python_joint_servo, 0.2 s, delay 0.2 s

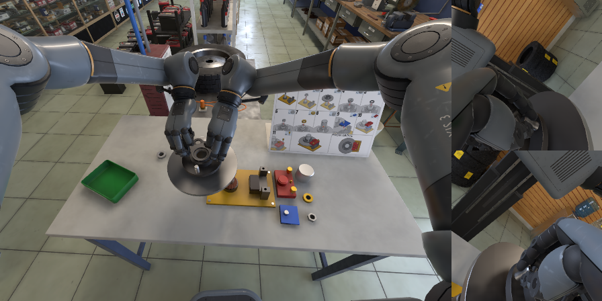R joints 103 38 -118 73 -13 88 37, 472 3 1076, -16 25 -96, -95 21 21, 0, tips 12 44 121, 25 59 125, 6 56 123, -14 43 56. L joints 105 38 -125 64 -26 106 10, 493 101 1076, -23 -16 -96, 96 -22 -19, 0, tips 13 -44 121, 25 -59 125, 6 -56 123, -14 -43 56. Torso joints 728. Head -2 49. Camera 134 -2 1480, 66 -3 -75, -4 -100 0
right.servo_j([1.790, 0.664, -2.054, 1.268, -0.228, 1.531, 0.641])
right.gripper.move(0.000)
right.move_thumb(0.012, 0.044, 0.121)
right.move_index(0.025, 0.059, 0.125)
right.move_middle(0.006, 0.056, 0.123)
right.move_ring(-0.014, 0.043, 0.056)
left.servo_j([1.832, 0.663, -2.183, 1.125, -0.448, 1.852, 0.173])
left.gripper.move(0.000)
left.move_thumb(0.013, -0.044, 0.121)
left.move_index(0.025, -0.059, 0.125)
left.move_middle(0.006, -0.056, 0.123)
left.move_ring(-0.014, -0.043, 0.056)
torso.move(0.728)
head.move(-0.037, 0.851)

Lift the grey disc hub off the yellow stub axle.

right.servo_j([1.807, 0.545, -2.015, 1.234, -0.177, 1.476, 0.710])
right.move_thumb(0.022, 0.078, 0.099)
right.move_index(0.023, 0.036, 0.114)
right.move_middle(0.006, 0.041, 0.113)
left.servo_j([1.860, 0.836, -2.216, 1.265, -0.528, 1.845, 0.118])
left.move_thumb(0.023, -0.079, 0.098)
left.move_index(0.022, -0.034, 0.113)
left.move_middle(0.006, -0.042, 0.114)
left.move_ring(-0.013, -0.043, 0.056)
